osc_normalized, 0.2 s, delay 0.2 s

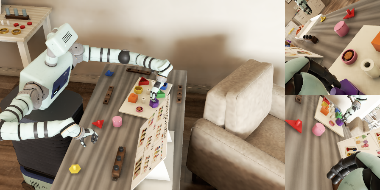R 479 -318 127, 0 1 -100, 50 87 0, 32, tips 13 17 104, 18 61 105, 3 62 105. L 658 184 67, -3 -1 -100, 16 99 -1, 12, tips 12 -25 105, 18 -50 105, 3 -49 106. Base. Camera 1057 -1238 1260, -25 74 -62, 95 32 1

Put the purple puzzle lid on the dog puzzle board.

[0.000, 0.000, 0.000, 0.000, 0.000, 0.000, 0.21, 0.000, 0.000, 0.000, 0.000, 0.000, 0.000, 0.000, 0.000, 0.000, -0.161, -0.155, 0.034, 0.002, -0.006, -0.078, 0.17, 0.000, 0.040, 0.000, 0.000, -0.040, 0.000, 0.000, -0.050, 0.000, 0.000, 0.000, 0.000]
